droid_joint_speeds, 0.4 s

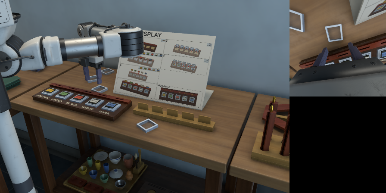R joints 43 90 -96 117 88 -85 74, 655 117 872, -1 0 -100, 1 -100 0, 66. Torso joints 652. Base. Camera -128 -781 1377, 70 54 -46, 59 -80 -4

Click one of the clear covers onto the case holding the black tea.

[-0.12, -0.08, -0.12, -0.26, -0.12, 0.09, 0.03, 0.40, -0.001, 0.000, 0.000, 0.000]
